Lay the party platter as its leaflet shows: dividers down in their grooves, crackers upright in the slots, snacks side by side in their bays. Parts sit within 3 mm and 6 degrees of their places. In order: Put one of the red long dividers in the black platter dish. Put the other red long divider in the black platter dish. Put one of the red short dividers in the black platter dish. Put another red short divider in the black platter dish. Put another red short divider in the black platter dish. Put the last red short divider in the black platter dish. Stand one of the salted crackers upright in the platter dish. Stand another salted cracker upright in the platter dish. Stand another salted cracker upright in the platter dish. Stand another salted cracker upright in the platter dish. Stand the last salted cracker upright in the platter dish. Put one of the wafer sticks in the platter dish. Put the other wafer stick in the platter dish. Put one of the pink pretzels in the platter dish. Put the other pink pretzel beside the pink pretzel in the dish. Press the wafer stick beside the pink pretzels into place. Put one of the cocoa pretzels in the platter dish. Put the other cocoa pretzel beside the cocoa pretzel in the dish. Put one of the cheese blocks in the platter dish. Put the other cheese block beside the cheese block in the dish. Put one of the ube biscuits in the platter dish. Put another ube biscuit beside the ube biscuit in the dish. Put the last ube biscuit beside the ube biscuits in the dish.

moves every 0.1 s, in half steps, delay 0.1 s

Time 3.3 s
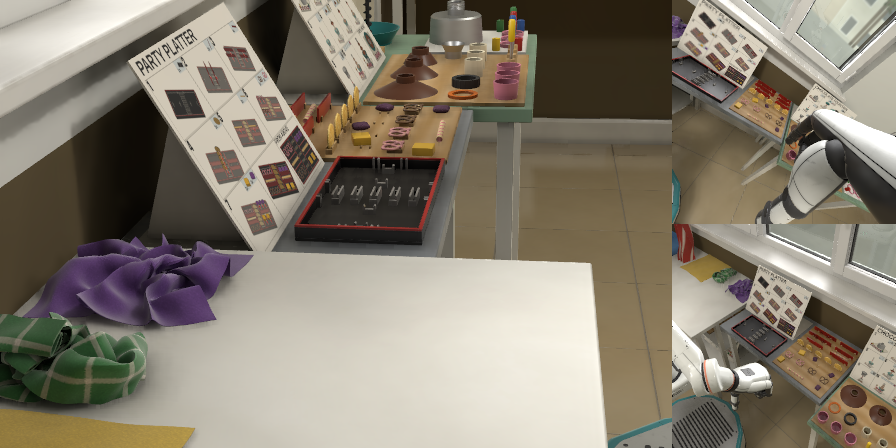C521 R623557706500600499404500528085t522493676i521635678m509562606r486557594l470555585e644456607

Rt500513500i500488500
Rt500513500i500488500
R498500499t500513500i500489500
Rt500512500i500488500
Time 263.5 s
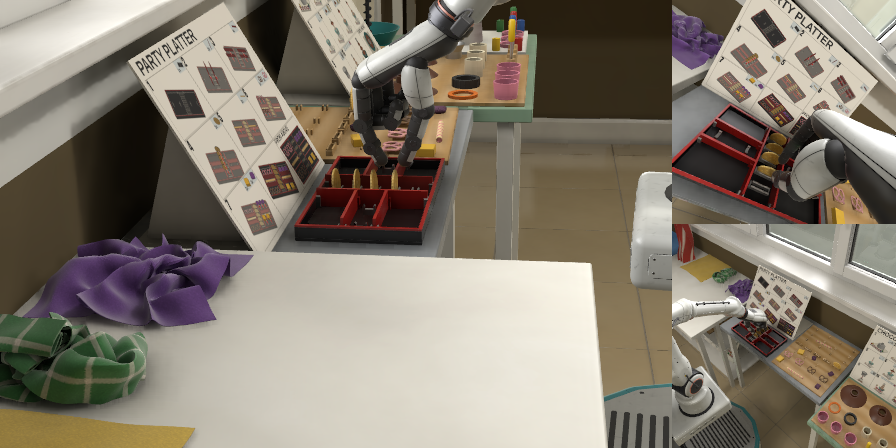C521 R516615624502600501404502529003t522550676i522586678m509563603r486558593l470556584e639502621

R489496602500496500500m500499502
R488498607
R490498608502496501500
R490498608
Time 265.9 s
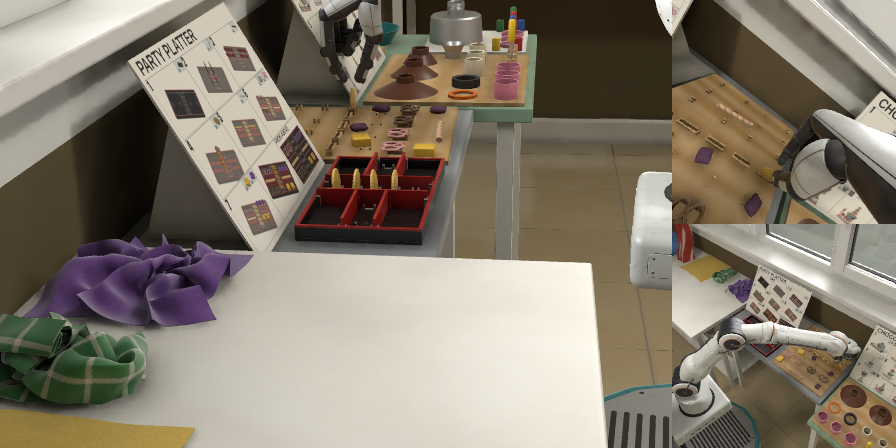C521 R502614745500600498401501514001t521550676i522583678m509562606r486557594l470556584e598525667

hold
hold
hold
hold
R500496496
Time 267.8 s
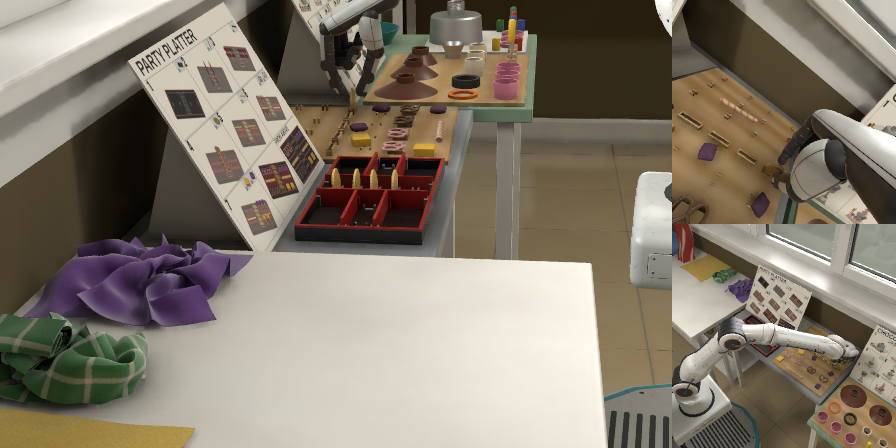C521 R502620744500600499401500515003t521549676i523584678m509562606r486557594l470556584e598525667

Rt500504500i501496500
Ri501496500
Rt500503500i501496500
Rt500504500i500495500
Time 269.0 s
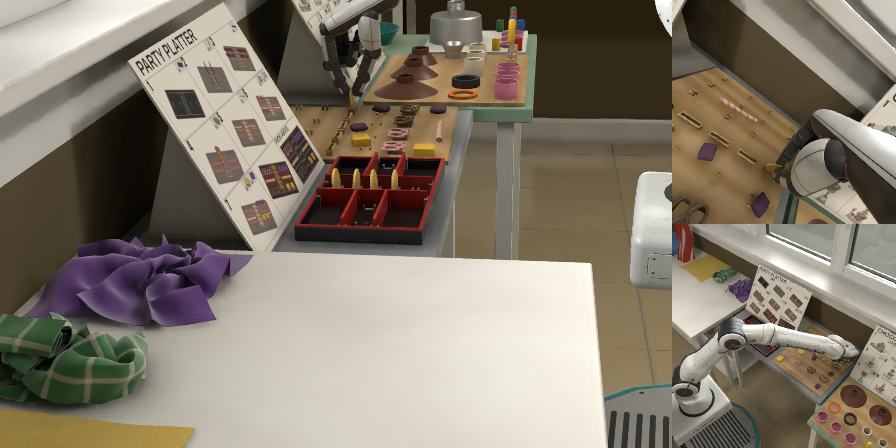C521 R502620744500600499401500515000t522556676i524576678m509561598r486557588l470557579e598525667

R501494498m500500496r500501496l500501497
R501490498
R503474495m500500496r499501496l500501497
R504450491
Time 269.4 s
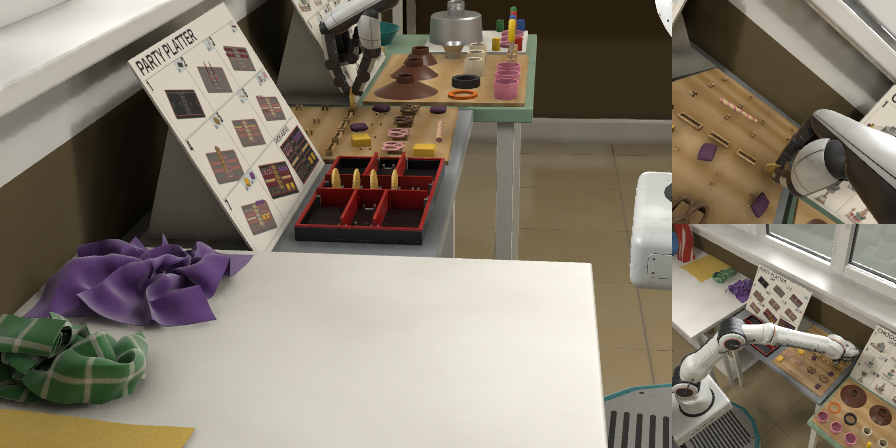C521 R502620744500600499401500515000t522556676i524576678m509561594r486558583l470558575e598525667

R505434470m500501497r499502498
R510436440502500501500m500502498r500502499l500501499
R515454414502502501500
R518478402499504502500r500502499
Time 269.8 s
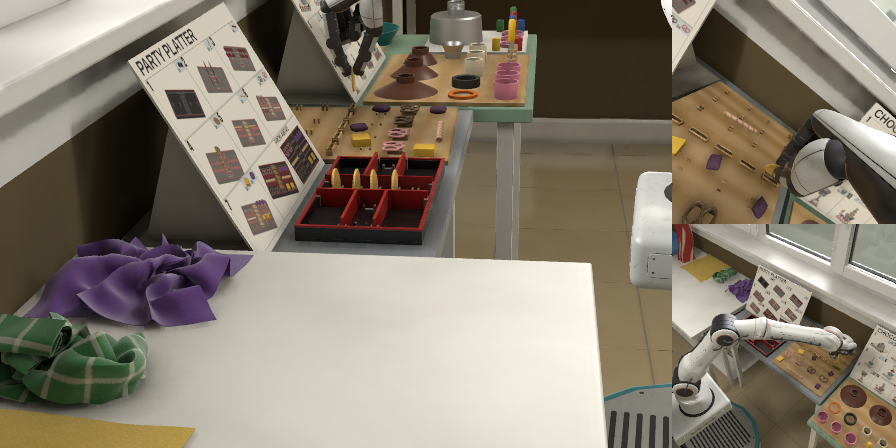C521 R503608737499600500401499515000t522556676i524576678m509562590r486559580l469559573e602519660

R518494398
R519498396499502502500
R521498394
R521500394500502500500
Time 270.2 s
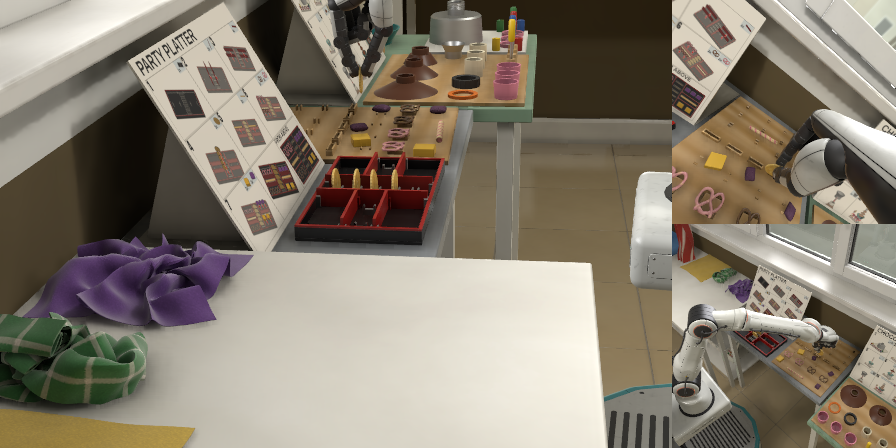C521 R507605715497600500402497517000t522556676i524576678m509563589r486561580l469559572e611509645

R518500398500502500500
R518498395499502502500
R518498395497502501500
R519498396497502501500
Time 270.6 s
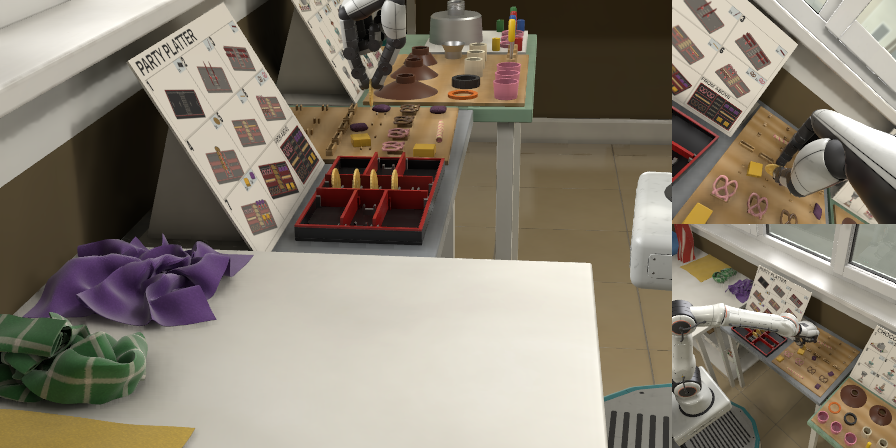C521 R510605692496600501402496519000t522556676i524576678m509563589r486561580l469559572e622504631

R518498398499502502500
R518498395499502502500
R518500395499502502500
R518500395499502502500
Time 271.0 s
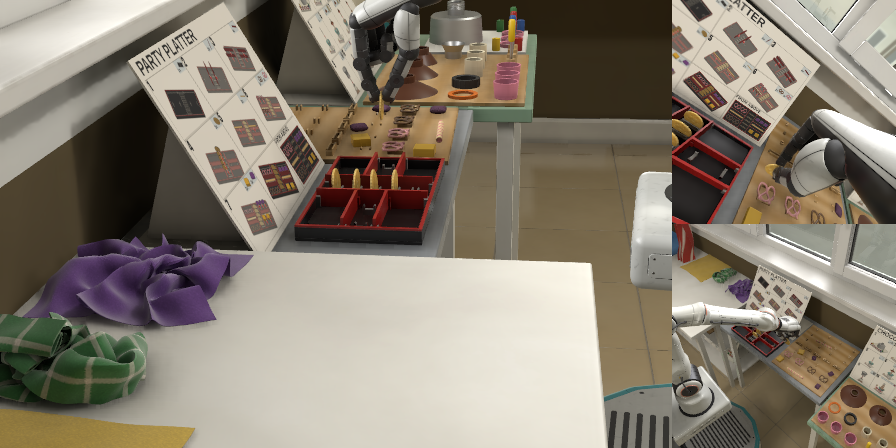C521 R514605670494600502403494522000t522556676i524576678m509563589r486561580l469559572e635502621

R519498393497502501500
R518498395497502501500
R518500395497502501500
R518502395497502501500
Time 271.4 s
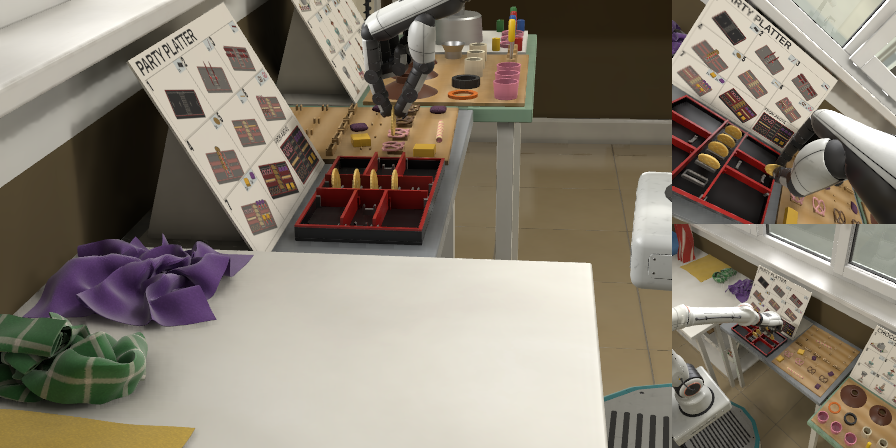C521 R518605647493600503403492524000t522556676i524576678m509563589r486561580l469559572e647503617

R518510402497502501500
R516528413497502501500
R511540428
R508548448
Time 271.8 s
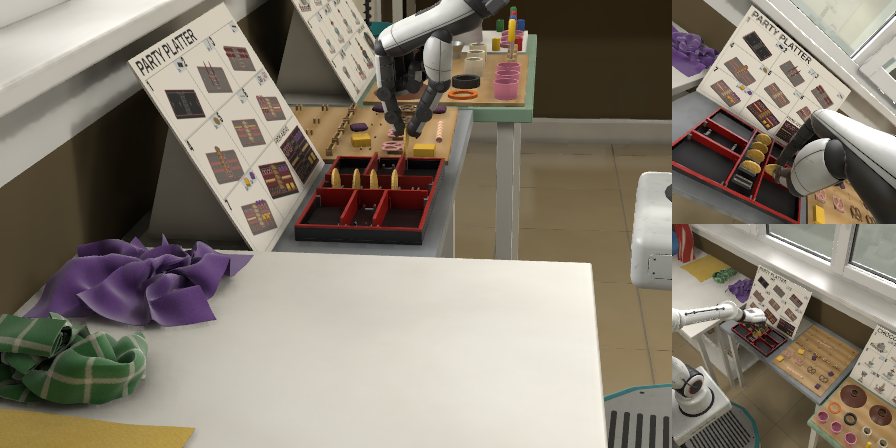C521 R521608626491600504404491526000t522556676i524576678m509563589r486561580l469559572e654504621

R506538468
R503518488
hold
R501500503498502499500
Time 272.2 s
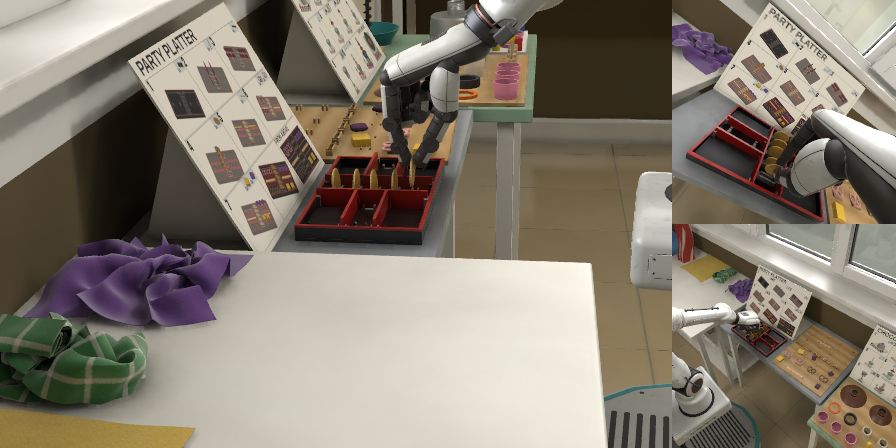C521 R522615618492600503404491526000t522556676i524576678m509563589r486561580l469559572e651504622

hold
hold
hold
hold
R501500503
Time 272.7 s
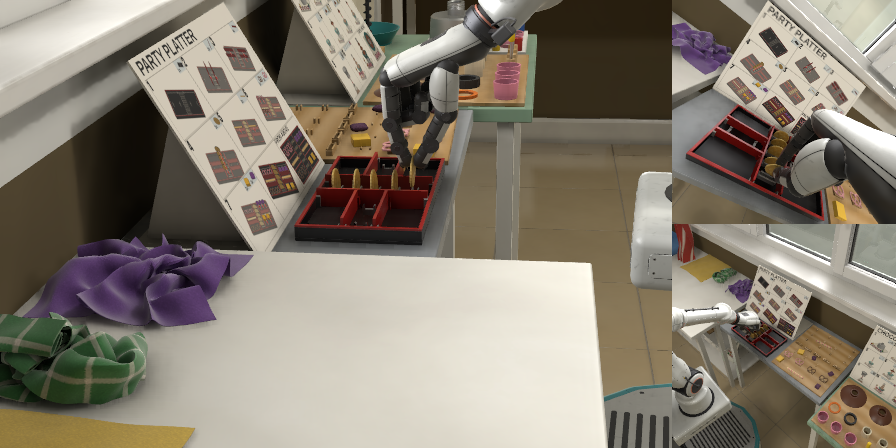C521 R522615619492600503404492527000t522556676i524576678m509563589r486561580l469559572e651504622

hold
R501500503
hold
hold
hold
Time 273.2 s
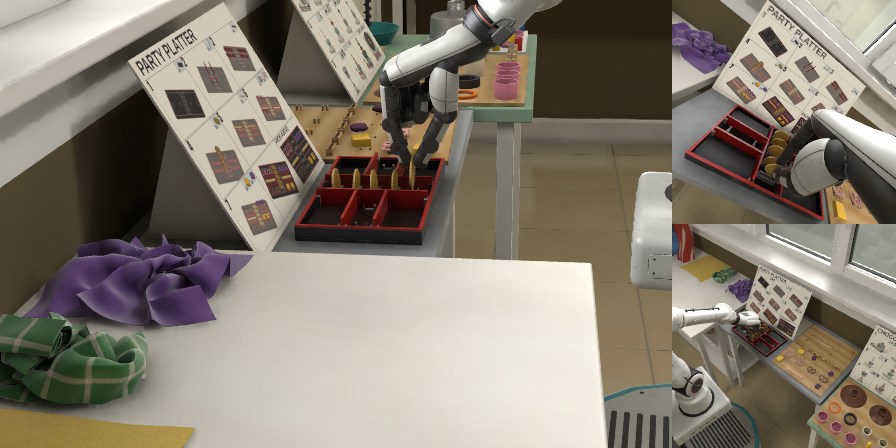C521 R522615619492600503404492527000t522556676i524576678m509563589r486561580l469559572e650504622

R501502498499500497500
R502506497500500496500
R503508499499500497500
R502508501t502510497i501490497
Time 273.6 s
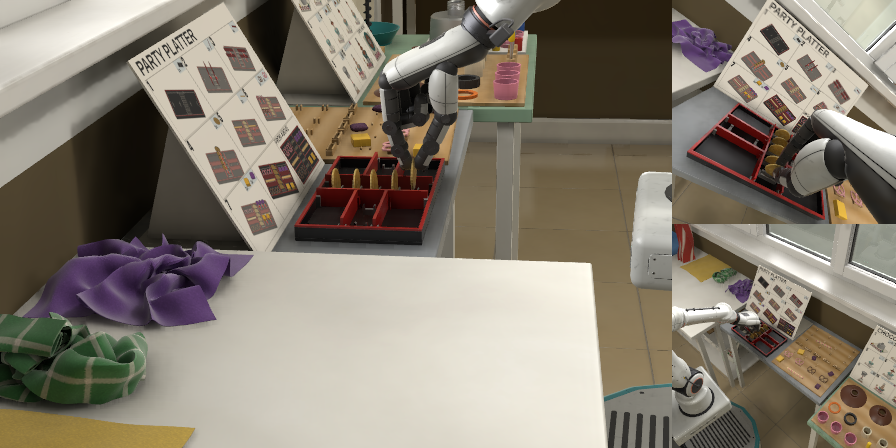C521 R523616618494600503404494527000t522556676i524576678m509563589r486561580l469559572e650503622

R501510503
R500510500
R502506501
hold
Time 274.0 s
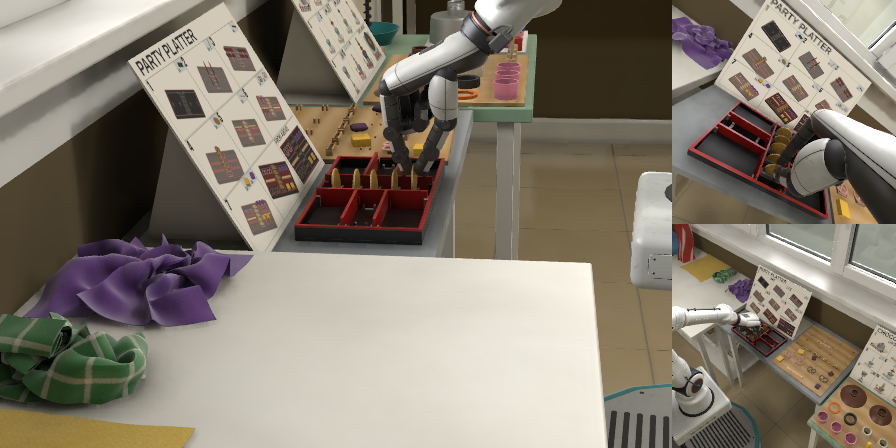C521 R523618618494600502404494527000t522556676i524576678m509563589r486561580l469559572e648503622

hold
hold
hold
R500504500
R500508500
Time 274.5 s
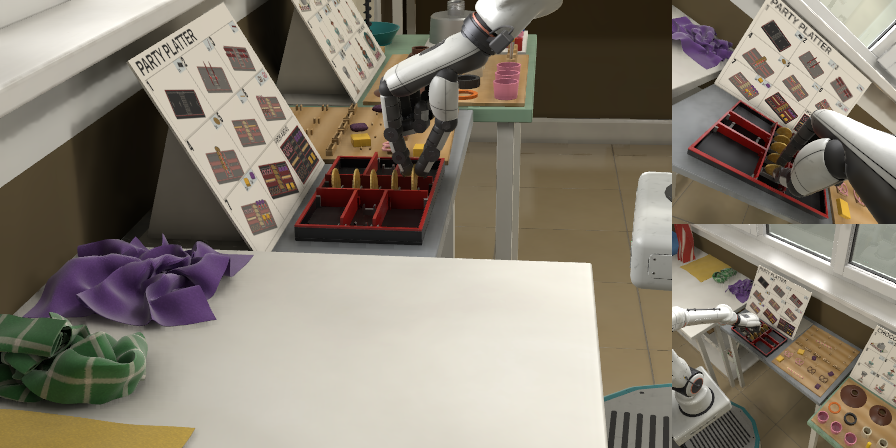C521 R523619619494600502404494527000t522556676i524576678m509563589r486561580l469559572e648503622

R502508501
R502504501
hold
R500500500
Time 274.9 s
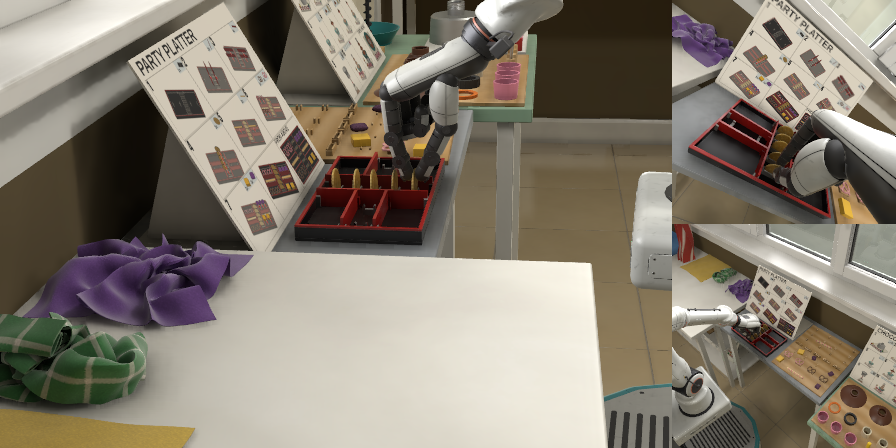C521 R523620619494600502404494527000t522556676i524576678m509563589r486561580l469559572e647503622

hold
hold
Rt502507498i501492497
Rt500503499i500497499
Rt500499500i500501500
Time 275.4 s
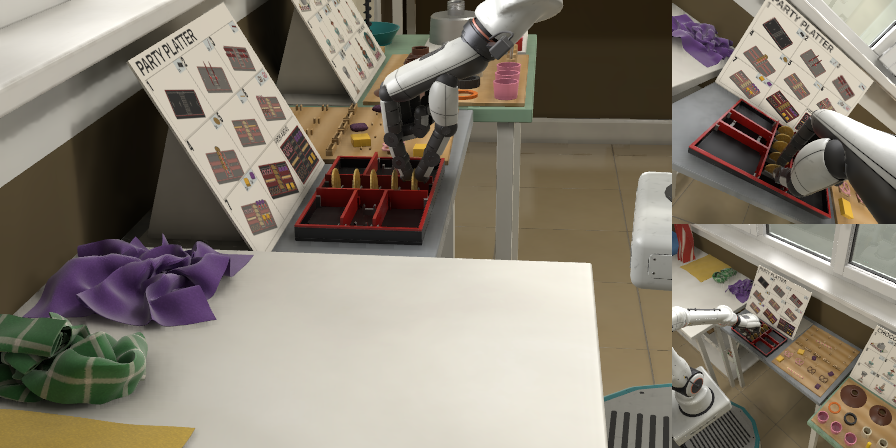C521 R523620618494600502404494527000t522556676i524576678m509563589r486561580l469559572e647503622

Rt500499500i500501500
Rt500498500i500502500
Rt501498500i500503500
Rt501497500i500504500
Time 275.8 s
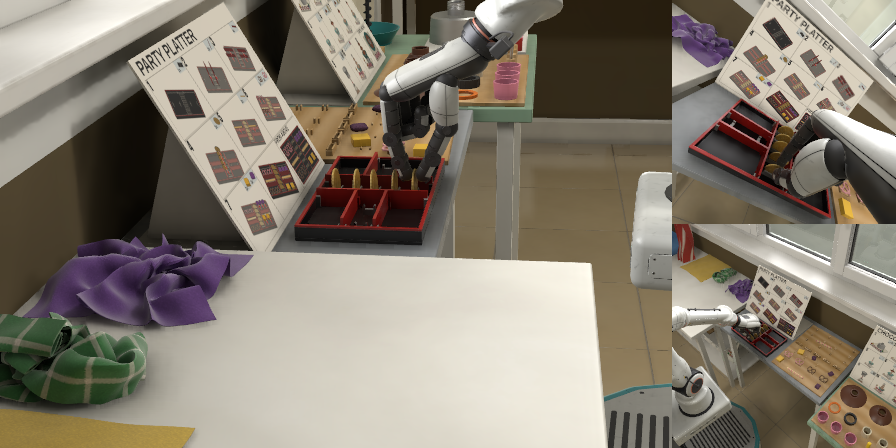C521 R523620618494600502404494527000t521554676i523578678m509563589r486561580l469559572e647503622

Rt500498500i499504500m500499502r500499502l500499502
Rm500499507r500498506
Rm500499506r500498505l501497507
Rm500499510r500498509l501499504
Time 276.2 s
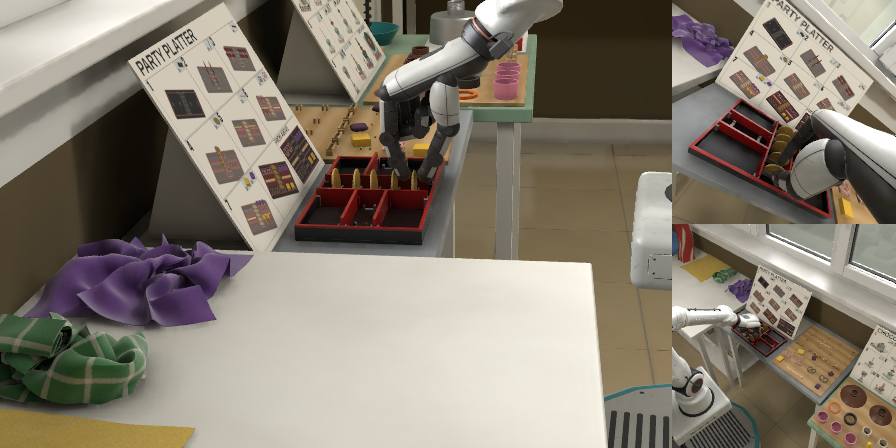C521 R523620618494600502404494527000t522551676i523582678m509562592r486560582l469559574e647503622

R502498501l501498507
R504492500t500499500m499500507r500499507l501499506
R504478500r500500503
R502466501m500500503r500500503
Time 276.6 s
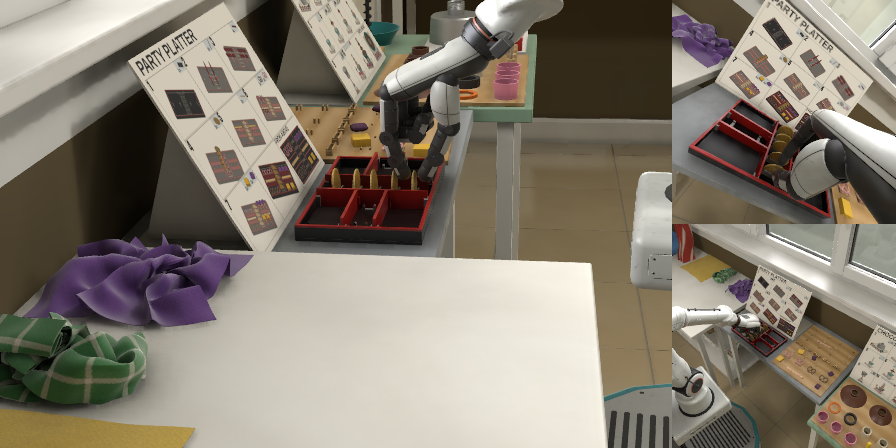C521 R523620618494600502404494527000t522551676i523582678m509561602r486558591l470556582e648503622

R500466500m500500502l500500501
R500474500
hold
R500496500
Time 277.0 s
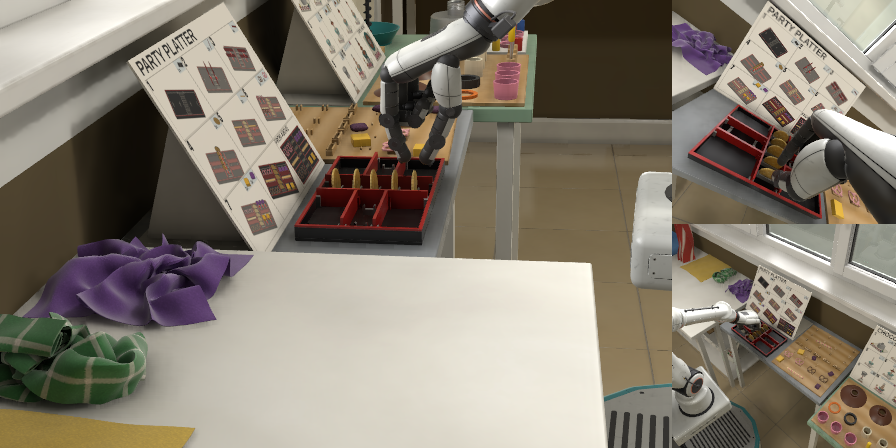C521 R523613618494600502404494527000t522550676i523582678m509562605r486558594l470556584e652504622

hold
hold
Ri500501500
Rt500493502i499510502
Rt499473504i498531504
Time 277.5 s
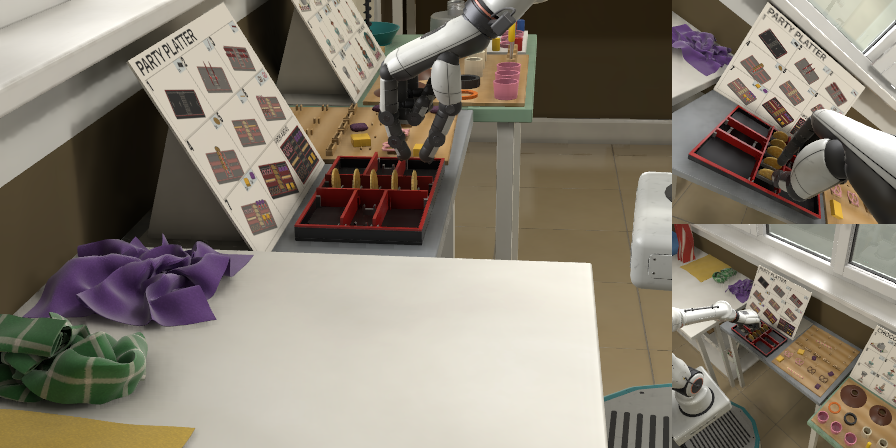C521 R523613618494600502404494527001t522550676i523583678m509562605r486558594l470556584e652504622

Rt500455503i498549502
Rt500444497i499553496
Rt501459495i501536494
Rt500477495
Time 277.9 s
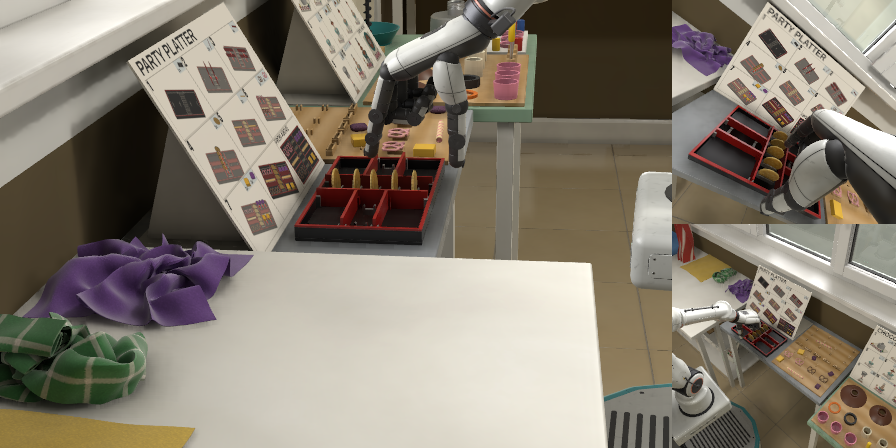C521 R523613618494600502404494527080t521499679i521638679m509562605r486558594l470556584e652504622

Rt500492498
hold
hold
R497494534500498500500t500508502i500498501
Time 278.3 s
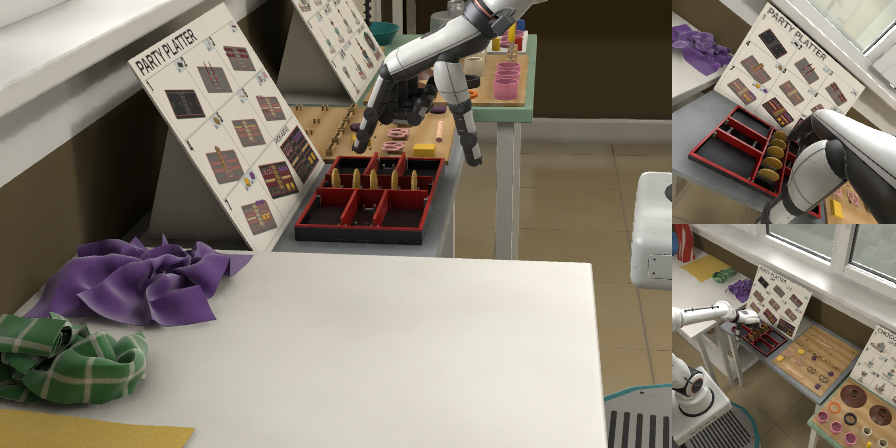C521 R523613618494600502404494527100t521484675i522648676m509562605r486558594l470556584e652504622

R495492566501496498500t500512502i500492502
R493496581498496499500t500512501i500489501
R492504586498496499500t500511500i500489501
R493508588501496498500t500509500i500489500
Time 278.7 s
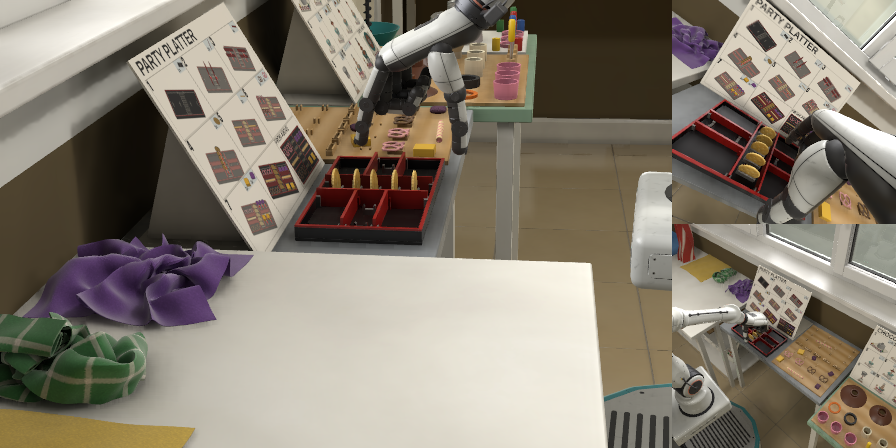C521 R522612631496600501403496524082t522497677i522638678m509562605r486558594l470556584e651504620

R493508588503496499500t499511500i499488500
R491510587503496499500t500511500i500489500
R484510592501496498500t500510500i500489500
R474512595501494498500t500509500i500489500
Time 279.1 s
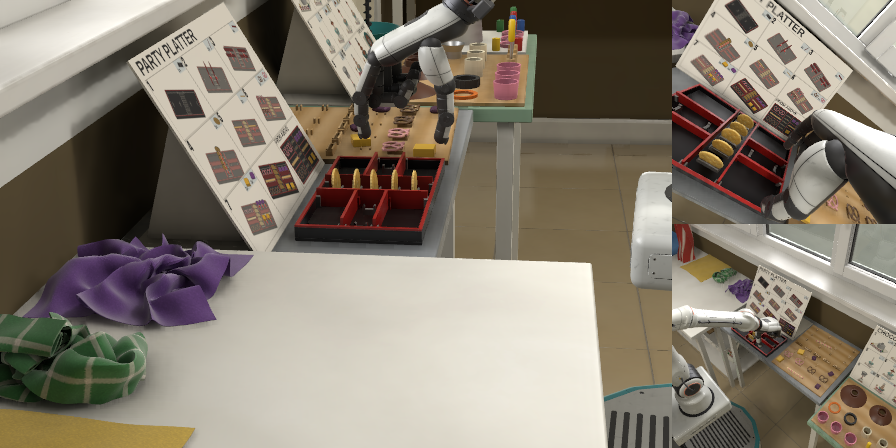C521 R520614650497600500402497520062t521510677i521624678m509562605r486558594l470556584e643503618

R464512596503494499500t500509499i500489496
R457510593503494499500t500509496i500489489
R445508589501494498500t500509491i501488480
R435508582501494498500t501510484i502489483
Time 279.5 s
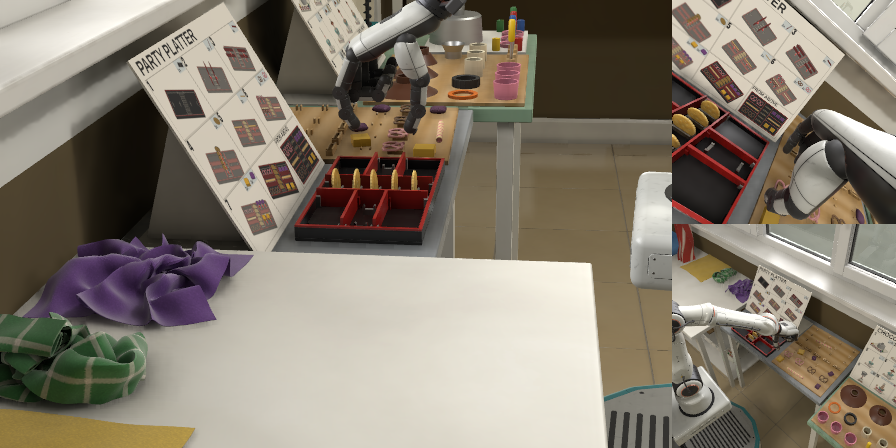C521 R512617670498600499401499515042t521521675i522608671m509562605r486558594l470556584e627503625

R428508575503494499500t501507485i502490489
R423506567502496501500t501503491i502490497
R418504561502496501500t501506493i501490500
R415502557502494501500t501511495i501490500
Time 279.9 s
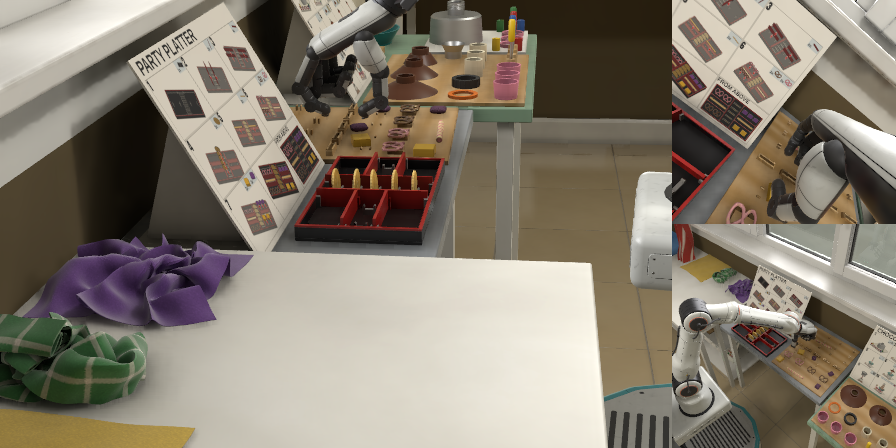C521 R496619687500600498401501511026t523530659i524594656m509562605r486558594l470556584e609508637

R418504557502494501500i500495500
R426504552t501508499i500496500
R438506541502498504500t501507500
R452506531502498504500t500497500i500498499
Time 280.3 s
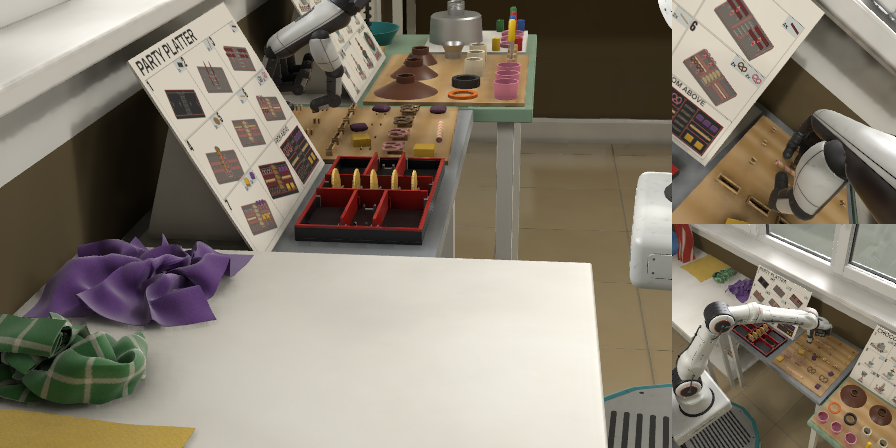C521 R478620699502600499400502508012t524542655i525587657m509561605r486558594l470556584e593518648

R473504516t500502498i501493497m500500498r500500498l501500498
Rt500501500i500499500m500500501r500499500l501500500
Rt501506500
R502496497502500501500t501502501i500502501r500500501
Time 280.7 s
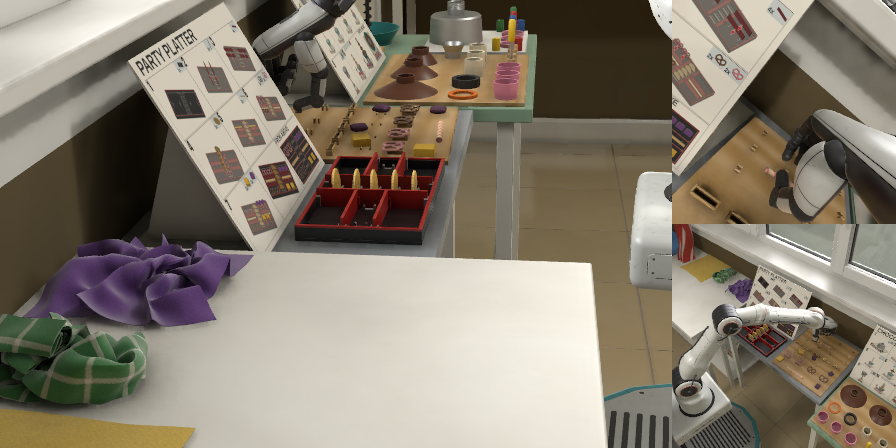C521 R474622703501600499400501507007t524544654i525584656m509561604r486557593l470556584e588523652

R501498498t501505499i501495498m500501498r500501498l500500499
Rt500501501i500499500m500501500r499500500l500500501
Rt500502499i500498499l500500501
Rt499500501i499503501r500500501
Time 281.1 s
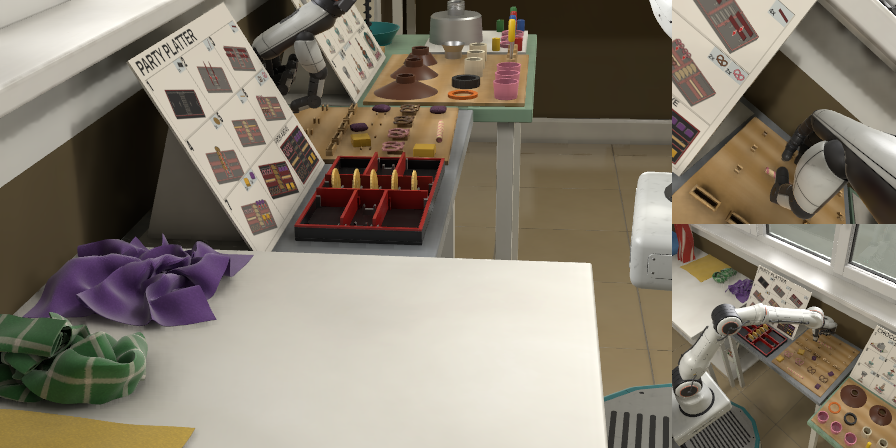C521 R473621703501600499400501507004t525548654i526583656m509562604r486557593l470556584e588523652

hold
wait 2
R502496497
hold
hold
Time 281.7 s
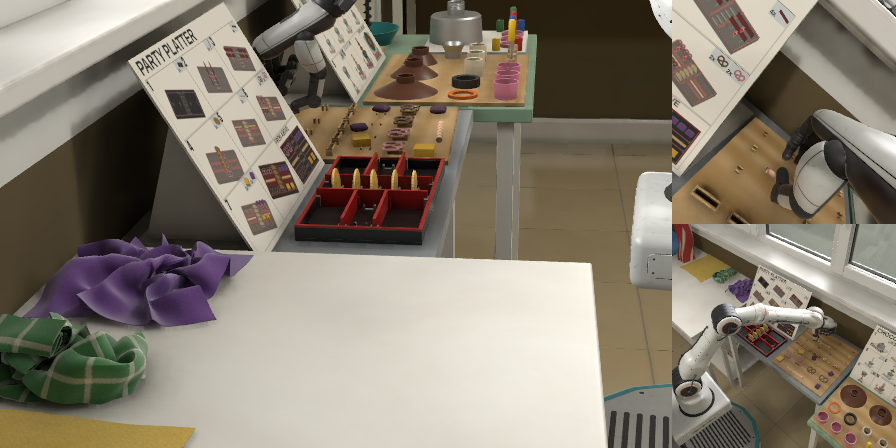C521 R474621702501600499400501507005t524548655i525585657m509562605r486557594l470556585e588522652

hold
R503516499
R503536499
R503546499
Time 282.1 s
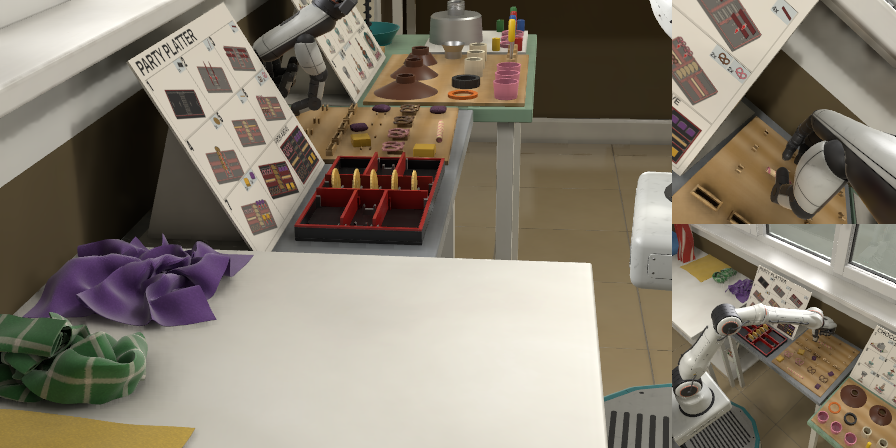C521 R474624702501600499400501507005t524548655i525585657m509562605r486557594l470556585e588523652

R502540501
R503530499
R503520499
R503510499
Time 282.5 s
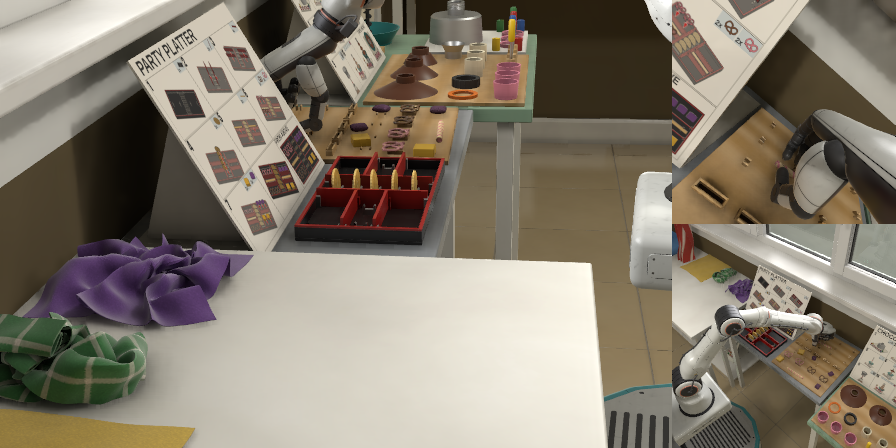C521 R474632702501600499400501507005t524548655i525585657m509562605r486557594l470556585e586525653

hold
hold
Rt500504500i500497500
R500500500t500506500i500495500
hold
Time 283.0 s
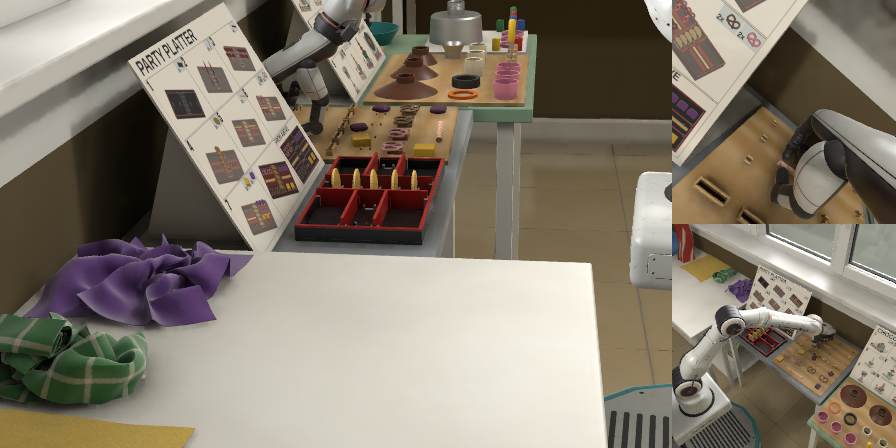C521 R474633702501600499400501507004t524548655i525585657m509562605r486557594l470556585e585525654

Rt500504500i500495500
Rt500503500i500495500
Rt500499499i500499500
Rt501501498i501498499m500500497r500500497l500500497
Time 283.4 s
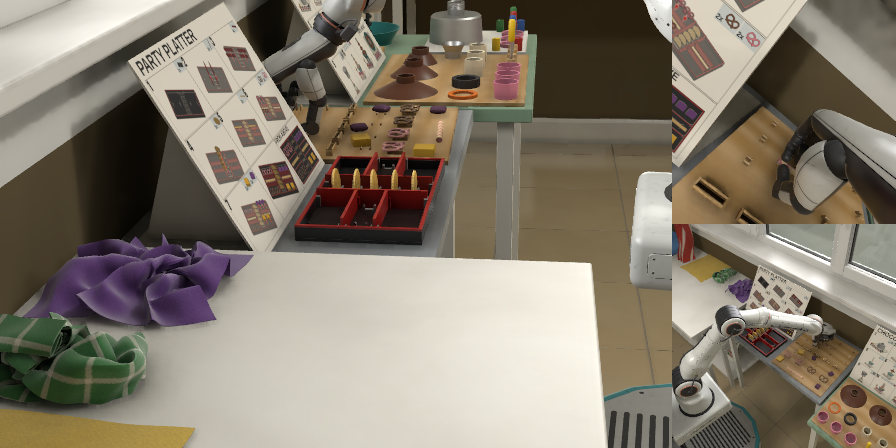C521 R474633702501600499400501507000t524553655i526580657m509562605r486557594l470556585e585525654

R503500499m500499495r500500496l501500496
R503498499t501504499i501497499r500500496
R503494499m500500495r500500496l501501496
R501488498m500500495r500500496
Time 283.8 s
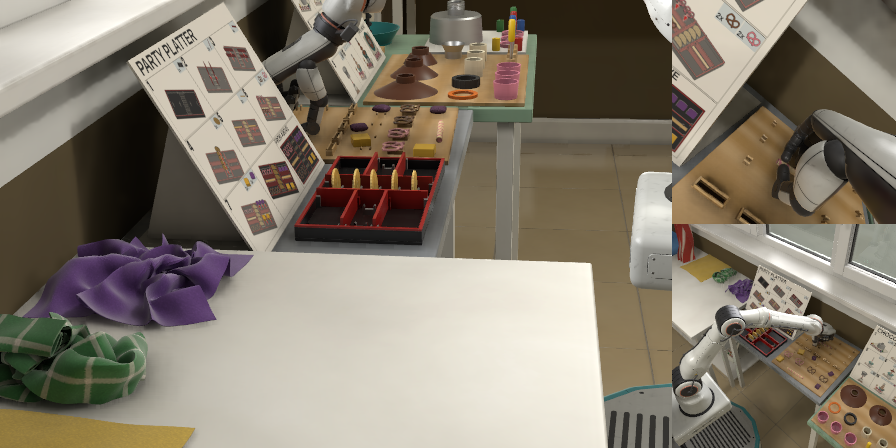C521 R474633702501600499400501507000t525553654i527579656m509561601r486557590l470556581e585525654

R501480498i500497499r500500496l500501497
R501462498m500500496r500501496l500501497
R503444495m500501497l500501497
R508422488m500501497
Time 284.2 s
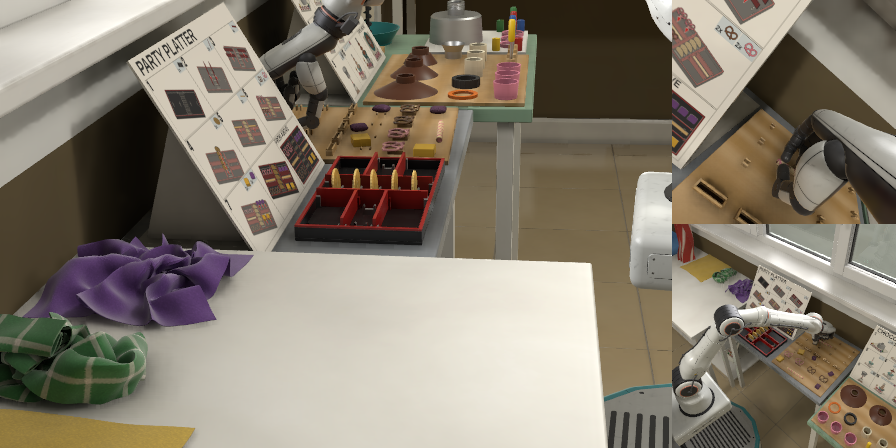C521 R474629702500600500400501507000t525554655i526579657m509562596r486557586l470557577e587524653

R516408479498500499500r499502498
R537420464
R560448448496502500500
R574476433494504501500
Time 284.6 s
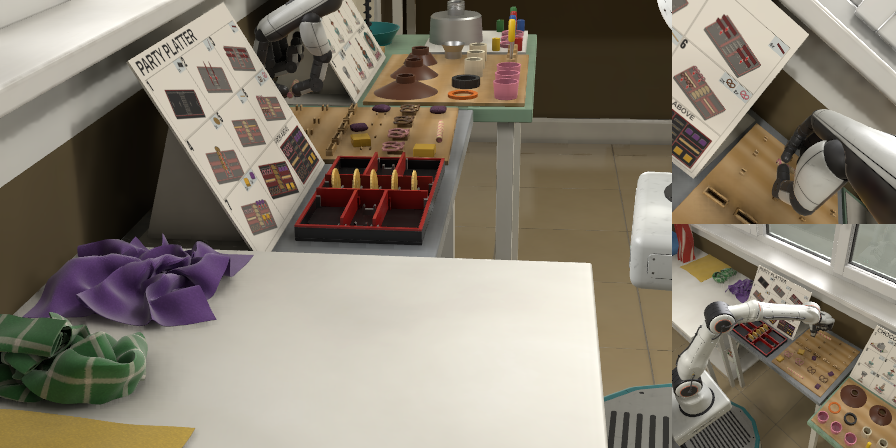C521 R478612698500600499400500507000t525554655i526579657m509563593r486559583l470558575e594517647

R575492424494504498500
R566500416494504498500
R556502410494504498500
R546502403494504498500
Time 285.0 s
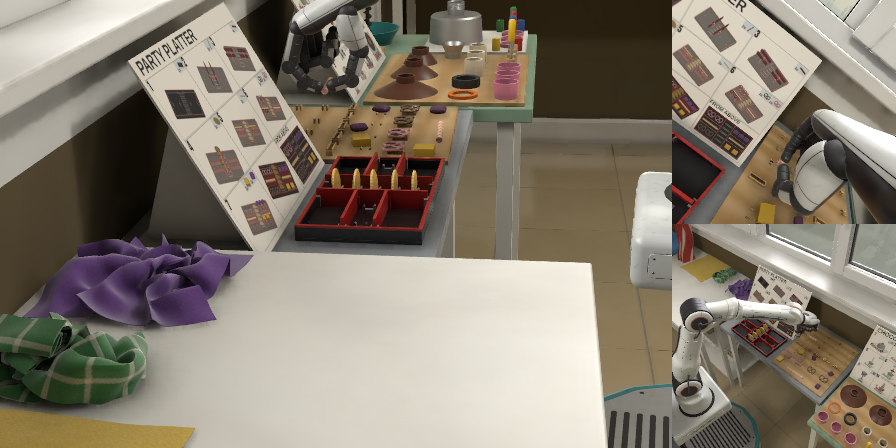C521 R493608681499600496401499511000t525554655i526579657m509563593r486559583l470558575e610507636

R534500398492504497500
R523500394492504497500
R513500394494504498500
R507500393494504498500
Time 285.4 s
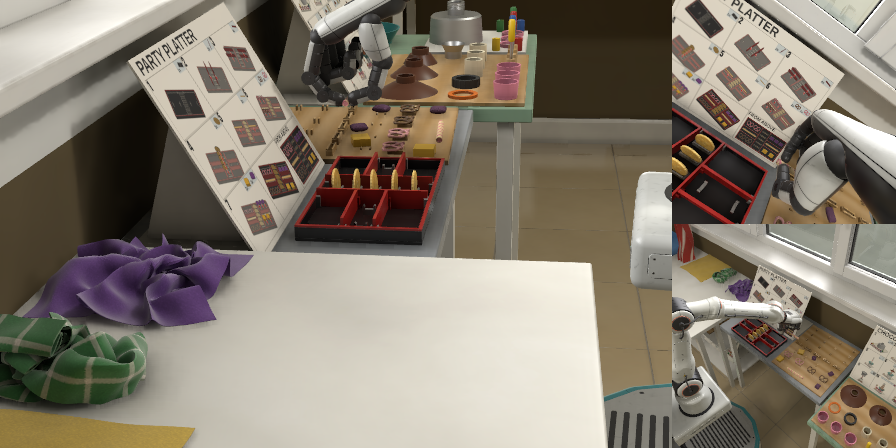C521 R500609660498600492401500515000t525554655i526579657m509563593r486559583l470558575e621504627

R505500396494502498500
R504500393493502500500
R503498392494504501500
R502498394494504501500
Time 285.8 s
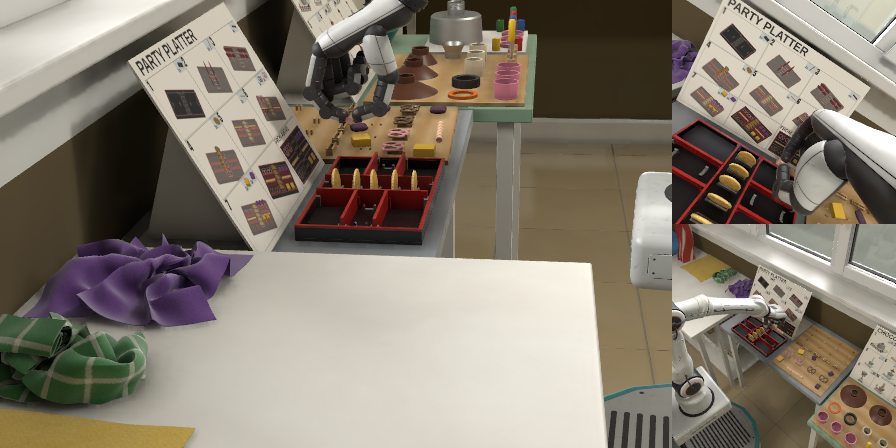C521 R501609636498599489402500517000t525554655i526579657m509563593r486559583l470558575e627503622

R502498394493504500500
R503500395493504500500
R505502396493504500500
R506512402493504500500
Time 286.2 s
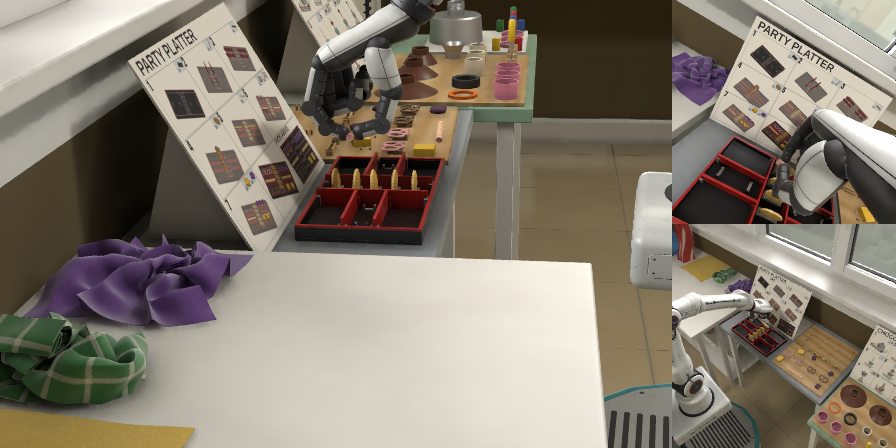C521 R501609613498599486402501521000t525554655i526579657m509563593r486559583l470558575e630502621

R505528411493504500500
R506546432
R508554455
R507548474496500500500
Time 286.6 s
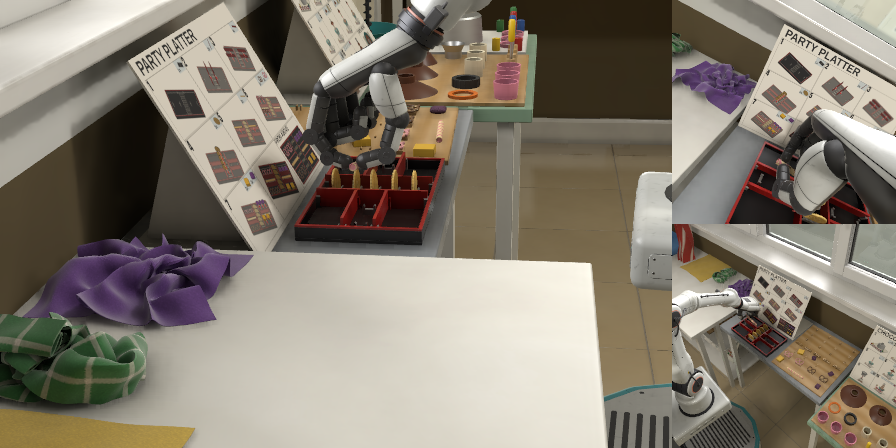C521 R502615594497599484403501524000t525554655i526579657m509563593r486559583l470558575e627503619

R504534486
R503516495
hold
hold
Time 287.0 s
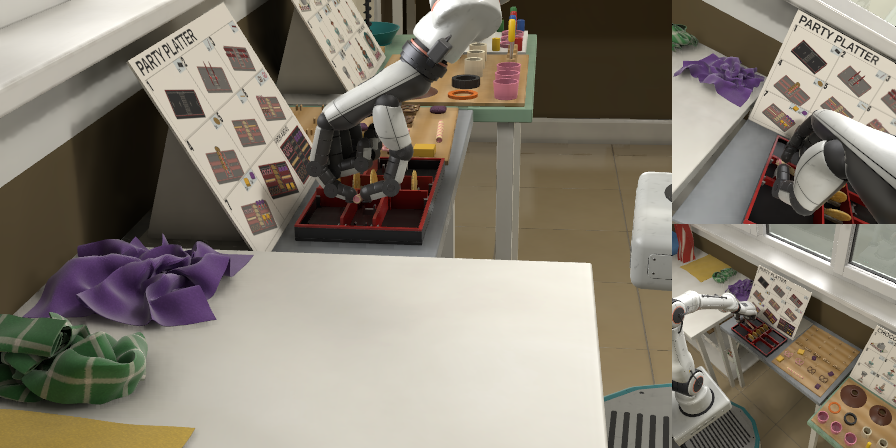C521 R503623590497598482403502524000t525554655i526579657m509563593r486559583l470558575e622503618

hold
hold
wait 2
R501498503
hold
